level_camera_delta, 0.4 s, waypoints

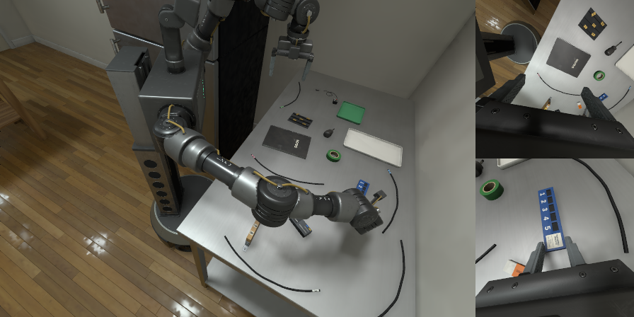R 493 722 403, 42 71 57, 81 0 -59, 39. L 210 399 763, 0 100 0, 99 0 -17, 110. Base. Camera 1639, 5 76 65, 100 -6 0

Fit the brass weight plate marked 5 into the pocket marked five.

R500489500500500500490 L501502501500502500460 B500500500
